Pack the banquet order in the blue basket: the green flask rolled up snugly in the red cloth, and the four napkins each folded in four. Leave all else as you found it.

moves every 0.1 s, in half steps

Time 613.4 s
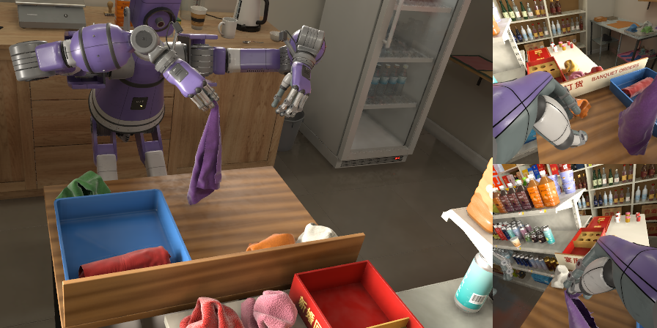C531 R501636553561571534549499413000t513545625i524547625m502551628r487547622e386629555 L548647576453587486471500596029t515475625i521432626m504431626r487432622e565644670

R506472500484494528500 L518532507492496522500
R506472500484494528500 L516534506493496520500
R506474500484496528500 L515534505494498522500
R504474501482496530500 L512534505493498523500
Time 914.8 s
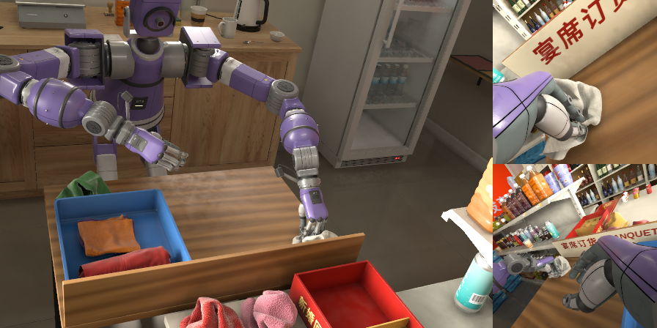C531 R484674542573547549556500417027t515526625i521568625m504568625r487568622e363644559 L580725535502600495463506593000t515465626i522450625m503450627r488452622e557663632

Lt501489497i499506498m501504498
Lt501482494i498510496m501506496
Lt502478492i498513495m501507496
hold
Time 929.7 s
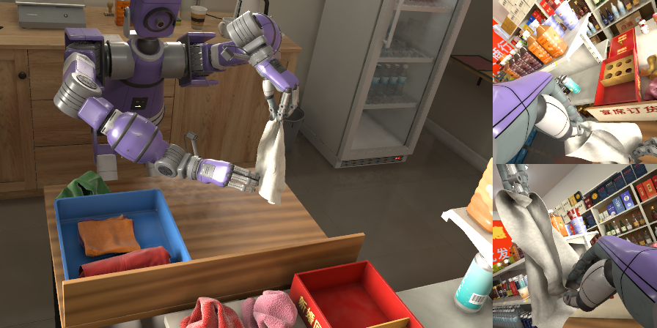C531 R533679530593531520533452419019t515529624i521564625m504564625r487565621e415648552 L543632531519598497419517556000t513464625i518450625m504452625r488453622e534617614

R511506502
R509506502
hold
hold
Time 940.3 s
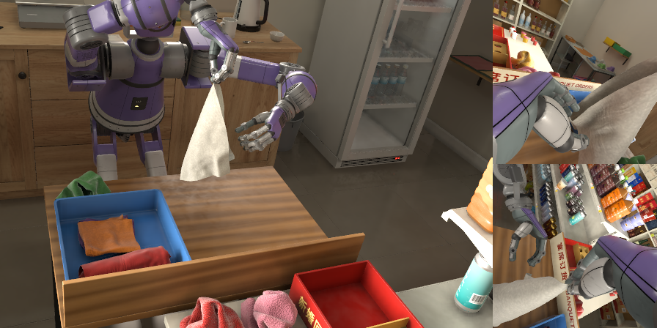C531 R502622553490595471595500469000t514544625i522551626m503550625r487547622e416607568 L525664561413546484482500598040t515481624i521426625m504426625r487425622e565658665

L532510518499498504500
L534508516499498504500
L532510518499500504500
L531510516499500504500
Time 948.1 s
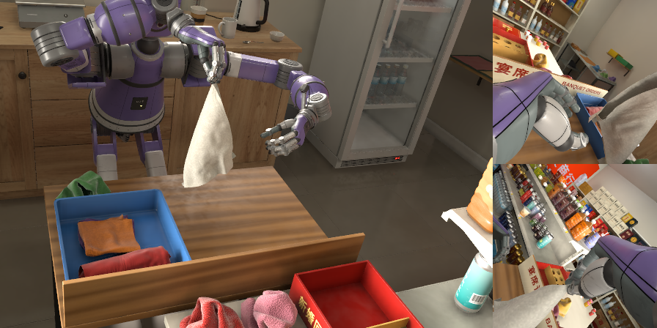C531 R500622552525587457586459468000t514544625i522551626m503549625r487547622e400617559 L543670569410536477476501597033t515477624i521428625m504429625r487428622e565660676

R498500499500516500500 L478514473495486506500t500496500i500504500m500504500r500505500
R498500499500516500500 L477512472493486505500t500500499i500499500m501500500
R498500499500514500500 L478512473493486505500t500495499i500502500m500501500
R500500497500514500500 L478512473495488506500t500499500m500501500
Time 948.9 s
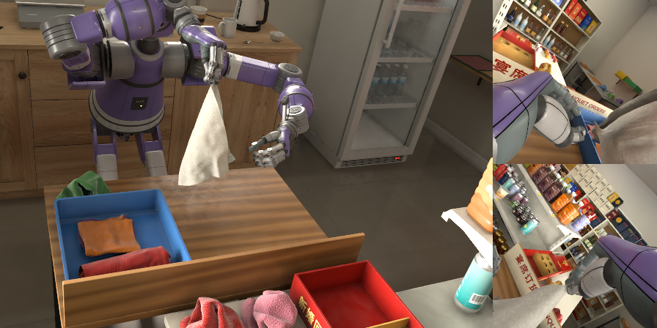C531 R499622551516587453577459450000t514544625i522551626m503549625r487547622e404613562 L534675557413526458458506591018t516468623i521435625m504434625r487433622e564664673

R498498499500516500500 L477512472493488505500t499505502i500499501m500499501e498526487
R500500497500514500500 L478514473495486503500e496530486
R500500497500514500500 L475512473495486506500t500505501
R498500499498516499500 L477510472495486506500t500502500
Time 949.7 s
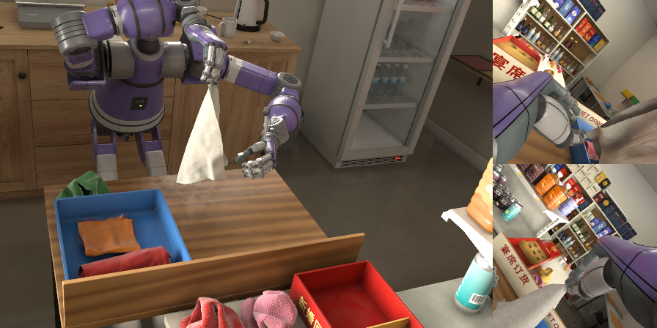C531 R498622550507587451567459438000t514544625i522551626m503549625r487547622e410611564 L527679547419518444445508583024t515473624i521434626m504434626r487433622e564670667

hold
hold
hold
hold
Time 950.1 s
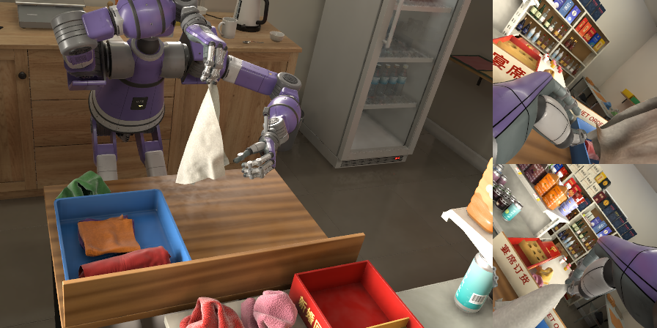C531 R498622550507587451567459438000t514544625i522551626m503549625r487547622e410611564 L527679547419518444445508583024t515473624i521434626m504434626r487433622e564670667

hold
hold
hold
hold
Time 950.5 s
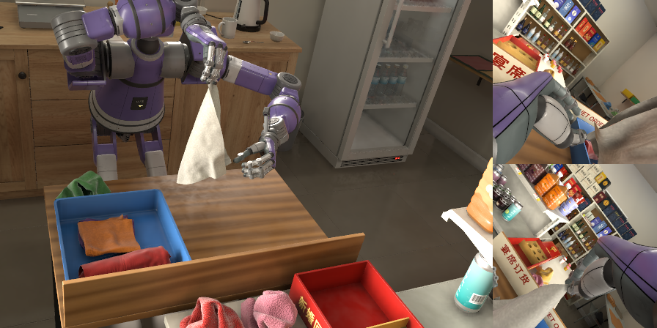C531 R498622550507587451567459438000t514544625i522551626m503549625r487547622e410611564 L527679547419518444445508583024t515473624i521434626m504434626r487433622e564670667

hold
hold
L498488499503506497500t500499500i500501500m500501500r500501500
L498476499505510494500
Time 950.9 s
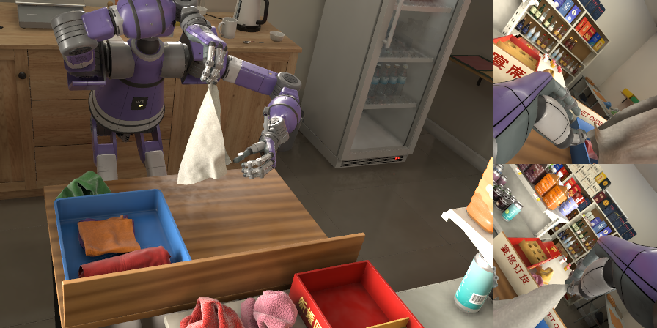C531 R498622550507587451567459438000t514544625i522551626m503549625r487547622e410611564 L526678547418519446446508584024t515473624i521434626m504434626r487433622e564669667

L498468499508514491500
L499472502508514491500
L497474500508514491500
L496476499508514491500
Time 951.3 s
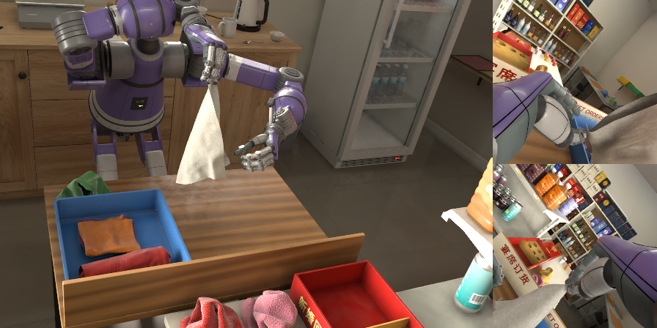C531 R498622550507587451567459438000t514544625i522551626m503549625r487547622e410611564 L526673547415526455455506589022t515472624i521435626m504434626r488434621e565663665

L493476499508516491500
L491478498508516491500
L491480498508514491500
L491484498507514492500
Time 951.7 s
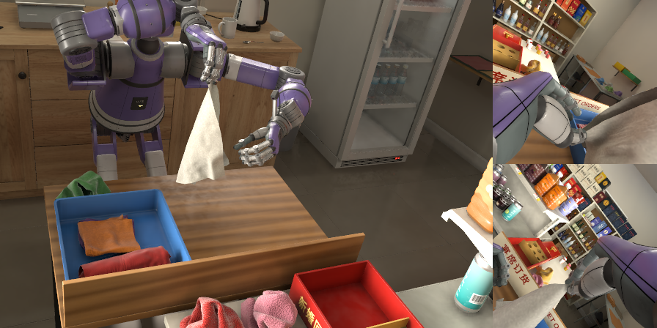C531 R498622550507587451567459438000t514544625i522551626m503549625r487547622e410611564 L524668547412534466465504594022t515472624i521435626m504434626r488434621e565660661

L490486499507516492500
L489488498508514494500
L487488499507510492500
L484492500504506495500
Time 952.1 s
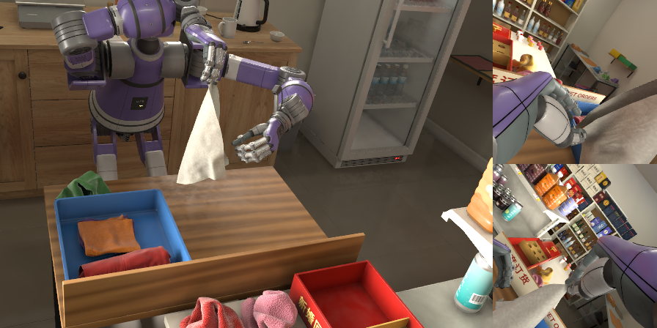C531 R498622550507587451567459438000t514544625i522551626m503549625r487547622e410611564 L522666548411540476474500597022t515472624i521435626m504434626r488434621e565659656

L480494499
L476494497
L476494497
L480498496
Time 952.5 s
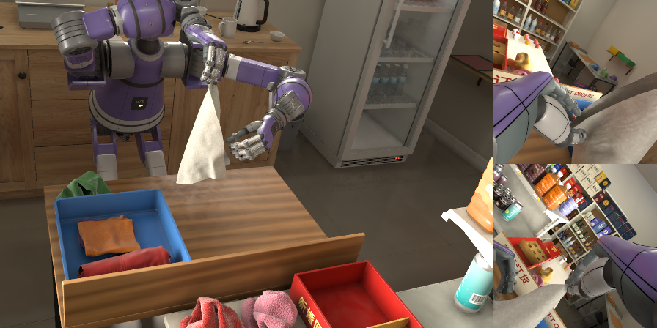C531 R498622550507587451567459438000t514544625i522551626m503549625r487547622e410611564 L517665547412541477475500597022t515472624i521435626m504434626r488434621e565658655

L481500497500502500500
L484502497
L485504495
L487506497
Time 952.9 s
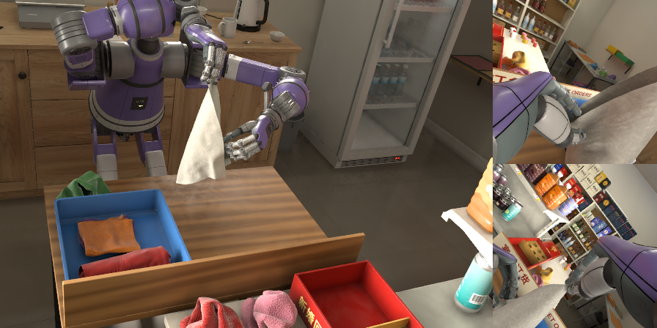C531 R498622550507587451567459438000t514544625i522551626m503549625r487547622e410611564 L514665547411541478476500597022t515472624i521435626m504434626r488434621e564658654

L489508498
L491508498
L496506499
L498502499
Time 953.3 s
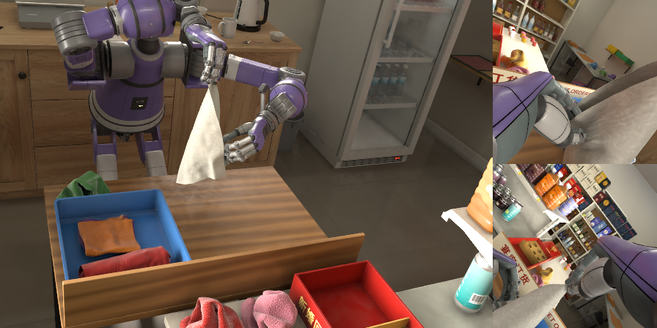C531 R498622550507587451567459438000t514544625i522551626m503549625r487547622e410611564 L512666546411541478476500597022t515472624i521435626m504434626r488434621e564658653

hold
hold
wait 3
L502506501
L502512501
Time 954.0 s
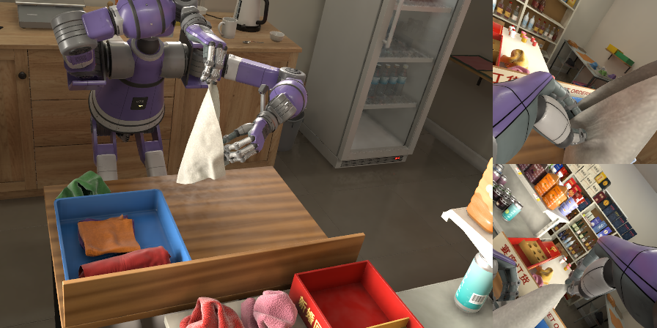C531 R498622550507587451567459438000t514544625i522551626m503549625r487547622e410611564 L512667546411541478476500597022t515472624i521435626m504434626r488434621e564658653

L503516503
L504516501
L504516501
L504516501
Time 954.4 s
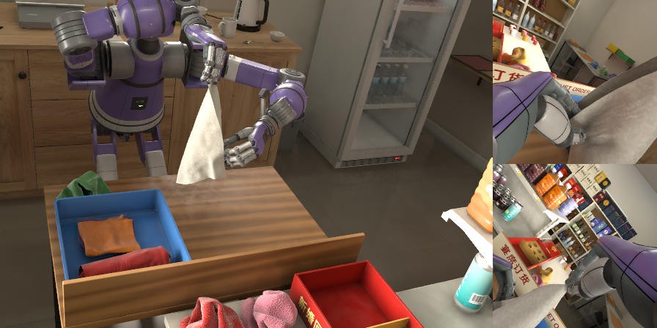C531 R498622550507587451567459438000t514544625i522551626m503549625r487547622e410611564 L513671546411541478476500597022t515472624i521435626m504434626r488434621e564660654

L504516501
L504516501
L503516503e500498500
L503514503
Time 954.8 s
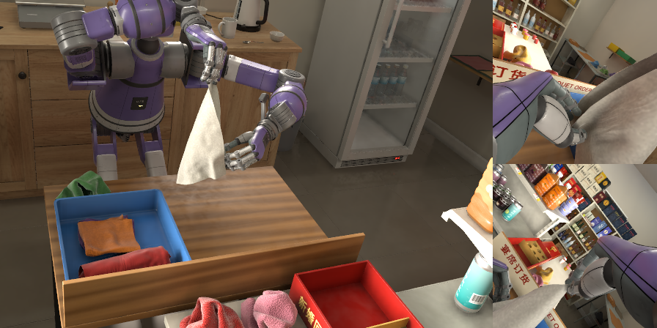C531 R498622550507587451567459438000t514544625i522551626m503549625r487547622e410611564 L514674547411541478476500597022t515472624i521435626m504434626r488434621e564661654

L504514501
L504516501
L504514501
L504514501
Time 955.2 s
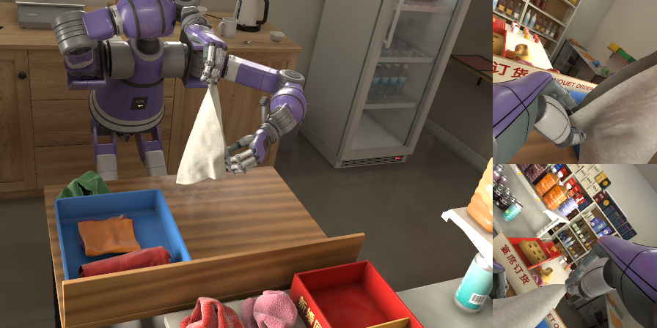C531 R498622550507587451567459438000t514544625i522551626m503549625r487547622e410611564 L515677547411541478476500597022t515472624i521435626m504434626r488434621e564662655

hold
L502504501
hold
hold
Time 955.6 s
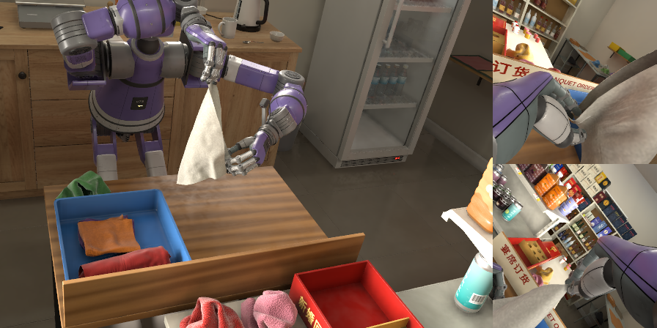C531 R498622550507587451567459438000t514544625i522551626m503549625r487547622e410611564 L515678547411541478476500597022t515472624i521435626m504434626r488434621e564662655

hold
hold
hold
hold
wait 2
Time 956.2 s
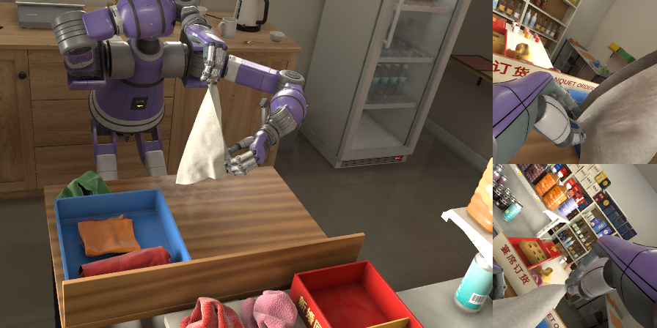C531 R498622550507587451567459438000t514544625i522551626m503549625r487547622e410611564 L515678547411541478476500597022t515472624i521435626m504434626r488434621e564662655

hold
hold
L500498500491504498500
L502498501483506496500
L503500503478508494500
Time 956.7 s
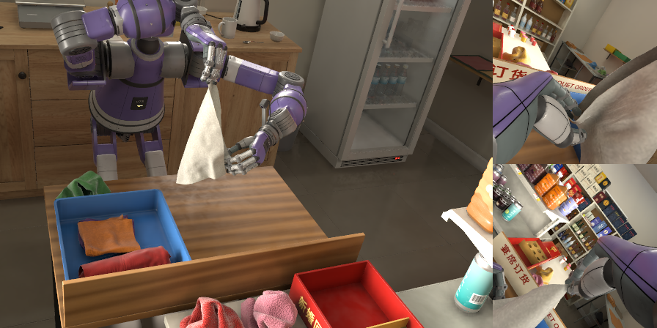C531 R498622550507587451567459438000t514544625i522551626m503549625r487547622e410611564 L515677547411541478478504597022t515472624i521435626m504434626r488434621e564664655

L503500503478510494500
L502498501480510496500
L502498501478510494500
L503498503478510494500
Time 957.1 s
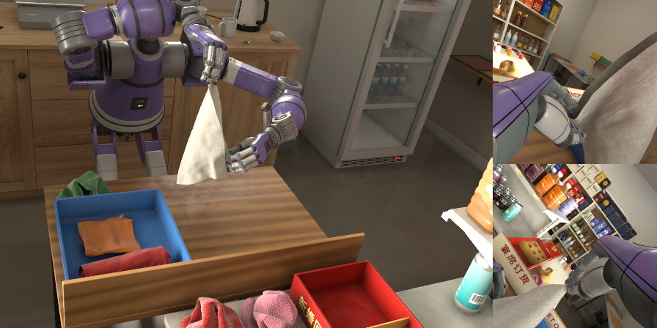C531 R498622550507587451567459438000t514544625i522551626m503549625r487547622e410611564 L516677548412541477485522597022t515472624i521435626m504434626r488434621e563670655

L502498501478510494500
L503498500478510494500e489536491
L502500501478510494500
L503500503480510496500e485544490
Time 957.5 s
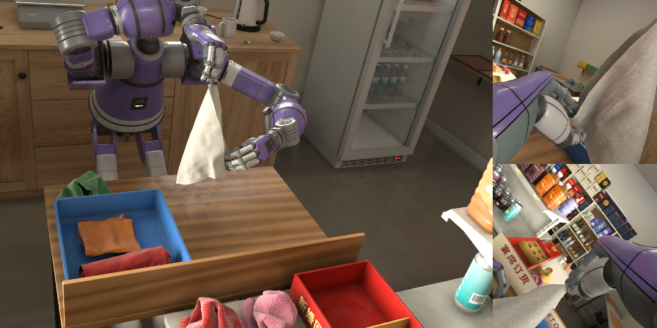C531 R498622550507587451567459438000t514544625i522551626m503549625r487547622e410611564 L516677548412541478494537593022t515472624i521435626m504434626r488434621e561676654

L503498503480510496500
L502500501487506497500
hold
hold
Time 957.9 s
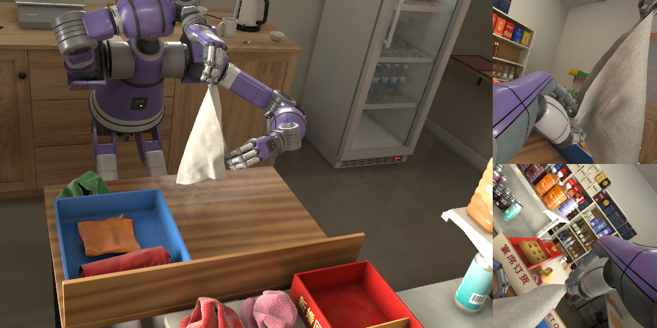C531 R498622550507587451567459438000t514544625i522551626m503549625r487547622e410611564 L516676548412541477499546589022t515472624i521435626m504434626r488434621e559681653

hold
hold
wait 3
L498500499t500498500i500503500m500502500r500501500
L500498497t500495500i500506500m500506500r500505500
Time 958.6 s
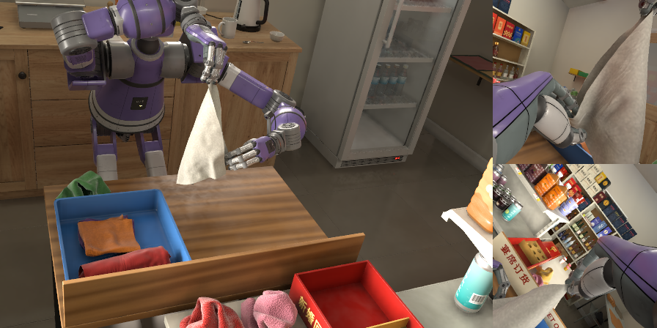C531 R498622550507587451567459438000t514544625i522551626m503549625r487547622e410611564 L516677548412541477499546589021t515471624i521435626m504435626r488434621e559681653

L498498496t500495500i500506500
Lt500495500i500507500m500506500r500505500
L500500497t500495500i500506500m500506500r500505500
Lt500495500i500507500m500506500r500505500
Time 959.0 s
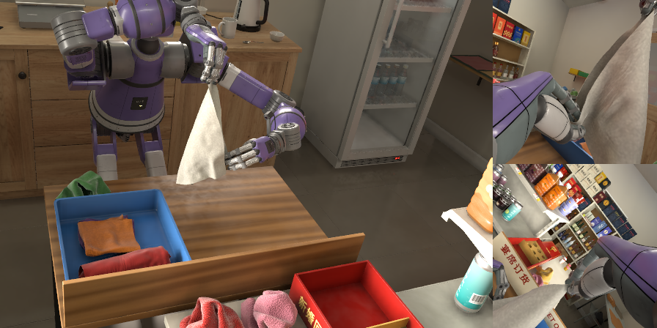C531 R498622550507587451567459438000t514544625i522551626m503549625r487547622e410611564 L516676548412541478499546589009t515466625i521443626m504442626r488440622e559681652

Lt500495500i500506500m500506500r500505500
Lt500495500i500507499m500506500r500505500
Lt500495500i500506498m500506499r500505500
Lt500493499m500506499r500505500
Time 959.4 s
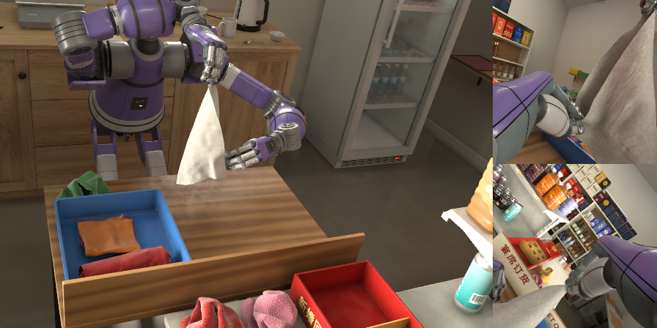C531 R498622550507587451567459438000t514544625i522551626m503549625r487547622e410611564 L516676548412541478499546589000t515462625i521449626m504450626r487447622e559681652

Lt500493499r500505500
Lt501490497i499506498m500502499r500505500
Lt501484494i499510496m501504497r500503500
Lt502478491i498514494m501506496
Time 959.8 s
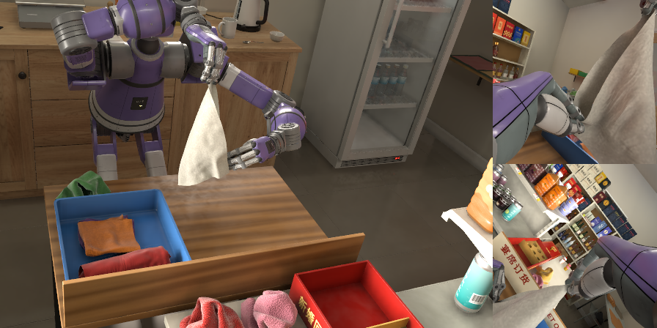C531 R498622550507587451567459438000t514544625i522551626m503549625r487547622e410611564 L516676548412541478499546589000t515461625i522449626m504451626r487453622e559681652

Lm501506497
Lt502479492i498513495
hold
hold
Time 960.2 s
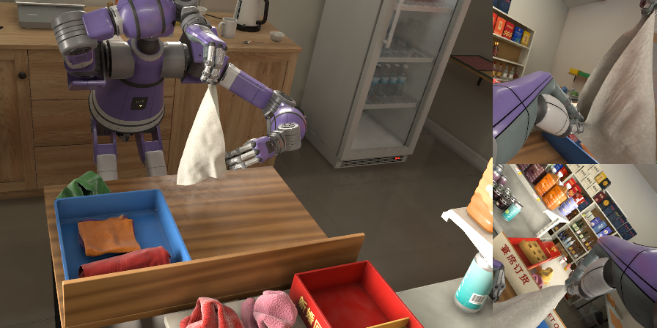C531 R498622550507587451567459438000t514544625i522551626m503549625r487547622e410611564 L516676548412541478499546589000t514460625i520448626m504452625r487453622e559681652

hold
hold
hold
hold
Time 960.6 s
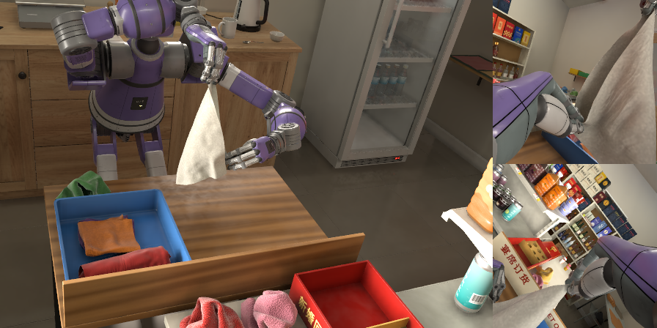C531 R498622550507587451567459438000t514544625i522551626m503549625r487547622e410611564 L516676548412541478499546589000t514461625i520449626m504452625r487453622e559681652

hold
hold
hold
hold
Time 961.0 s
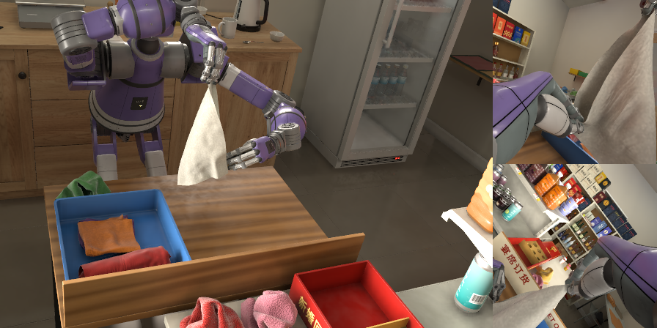C531 R498622550507587451567459438000t514544625i522551626m503549625r487547622e410611564 L516676548412541478499546589000t514461625i520449626m504452625r487453622e559681652

hold
hold
hold
hold
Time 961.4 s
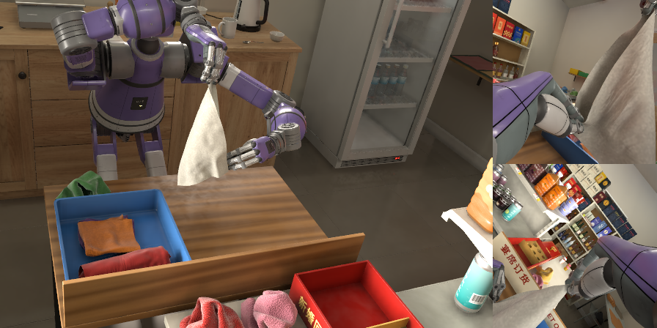C531 R498622550507587451567459438000t514544625i522551626m503549625r487547622e410611564 L516676548412541478499546589000t514461625i520449626m504452625r487453622e559681652

hold
hold
hold
hold
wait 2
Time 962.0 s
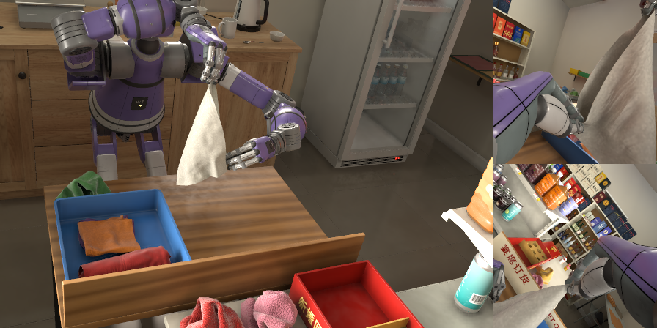C531 R498622550507587451567459438000t514544625i522551626m503549625r487547622e410611564 L516676548412541478499546589000t514461625i520449626m504452625r487453622e559681652

hold
hold
hold
hold
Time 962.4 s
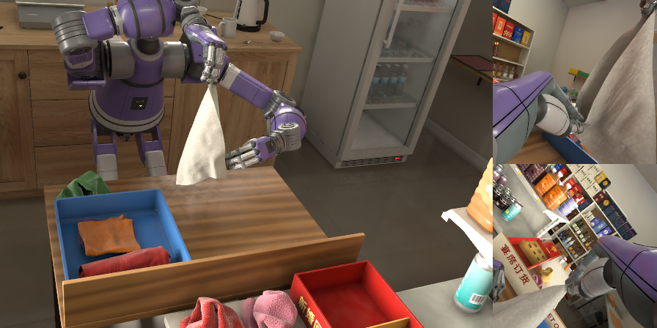C531 R498622550507587451567459438000t514544625i522551626m503549625r487547622e410611564 L516676548412541478499546589000t514461625i520449626m504452625r487453622e559681652

hold
hold
R495504503506502500500 L511498515505496494500
R486510507510506498500 L522494527510490485500
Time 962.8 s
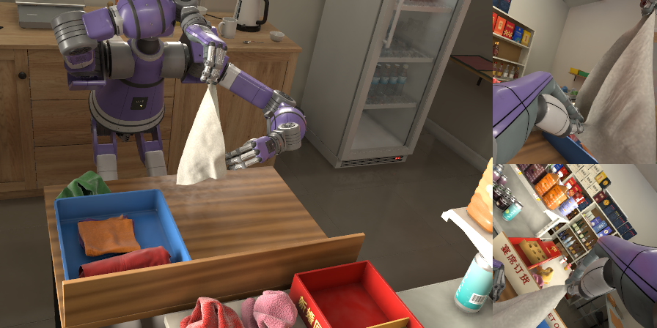C531 R498622550507587452567460437000t514544625i522551626m503549625r487547622e410611564 L517676548412543477498544590000t514461625i520449626m504452625r487453622e560680653

R482514511513508498500 L528490535513488479500
R482516511511508499500 L528492535514488481500
R485518508511508499500 L528492535514488481500
R486518509511508499500 L525492532514488481500
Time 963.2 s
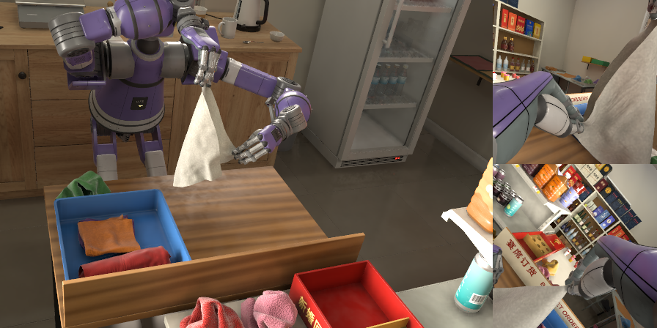C531 R495626553506591459562465430000t514544625i522551626m503549625r487547622e409612563 L523675555422557475496536593000t515461625i520449626m504452625r487453622e564670663

R486518509511508499500 L524488534513488479500
R486518509511508499500 L522488532513488479500
R486520509514508499500 L522488532516488479500
R488522511514506499500 L522486532514488481500
